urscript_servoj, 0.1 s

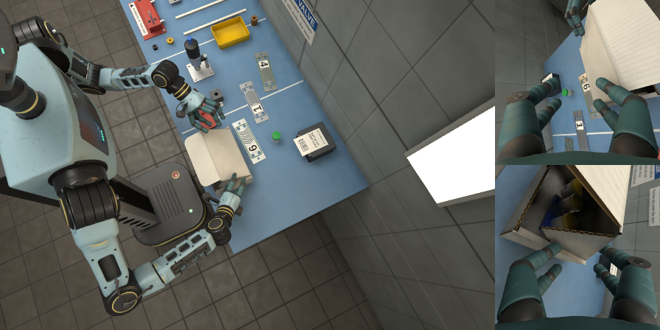R joints -29 42 3 109 88 -43 -51, 400 -245 112, 51 63 -59, 58 26 78, 50, tips 19 -30 131, 19 35 131, -19 33 131, -19 -33 131. L joints 2 12 -30 120 35 -68 5, 418 -38 217, 36 -69 -62, -70 24 -67, 49, tips 19 33 131, 19 -32 131, -19 -33 131, -19 33 131. Torso joints 893. Base. Camera 342 -474 1180, 12 25 -96, 90 -43 0
servoj([-0.5039, 0.7312, 0.0473, 1.9002, 1.5438, -0.7452, -0.8891]) # right
rq_move(142) # right
set_thumb([0.019, -0.030, 0.131]) # right
set_index([0.019, 0.035, 0.131]) # right
set_middle([-0.019, 0.033, 0.131]) # right
set_ring([-0.019, -0.033, 0.131]) # right
servoj([0.0265, 0.2125, -0.5287, 2.1008, 0.6043, -1.1888, 0.0841]) # left
rq_move(142) # left
set_thumb([0.019, 0.033, 0.131]) # left
set_index([0.019, -0.032, 0.131]) # left
set_middle([-0.019, -0.033, 0.131]) # left
set_ring([-0.019, 0.033, 0.131]) # left
set_torso([0.893])
set_base([0.000, 0.000, 0.0000])

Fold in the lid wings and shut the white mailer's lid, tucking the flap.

servoj([-0.5015, 0.7294, 0.0430, 1.8986, 1.5378, -0.7421, -0.8876]) # right
rq_move(148) # right
set_thumb([0.019, -0.036, 0.131]) # right
set_index([0.019, 0.028, 0.130]) # right
servoj([0.0083, 0.0676, -0.6432, 2.1313, 0.4553, -1.3011, 0.2798]) # left
rq_move(144) # left
set_index([0.019, -0.033, 0.131]) # left
set_middle([-0.019, -0.034, 0.131]) # left
set_ring([-0.019, 0.033, 0.132]) # left
set_torso([0.892])
